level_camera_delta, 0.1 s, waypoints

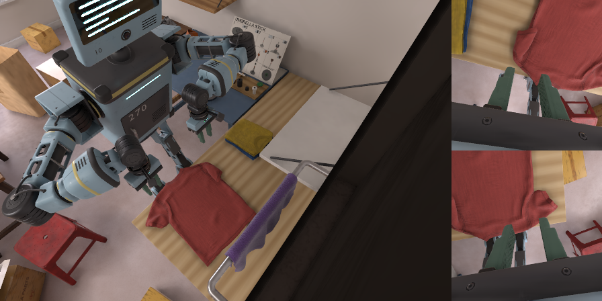R -285 780 405, 6 100 -6, -61 -1 -79, 34. L -111 783 631, 7 100 -6, -60 0 -80, 34. Base. Camera 1854, -3 81 58, 100 4 0

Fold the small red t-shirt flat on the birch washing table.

R500519500500501500501 L500519500500499500501 B500500500
